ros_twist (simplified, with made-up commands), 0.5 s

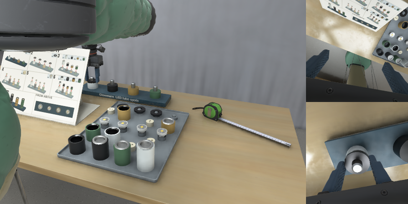R 983 88 68, 0 0 -100, -16 -99 0, 49. L 618 174 483, 0 0 -100, 0 -100 0, 110. Camera -150 -400 511, 89 14 -43, 16 -99 1

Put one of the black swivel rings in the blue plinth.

right_twist: {linear: {x: 0.001, y: -0.001, z: 0.000}, angular: {x: 0.00, y: 0.00, z: 0.00}}
right_gripper: {position: 0.060}
left_twist: {linear: {x: 0.000, y: 0.000, z: 0.000}, angular: {x: 0.00, y: 0.00, z: 0.00}}
left_gripper: {position: 0.110}
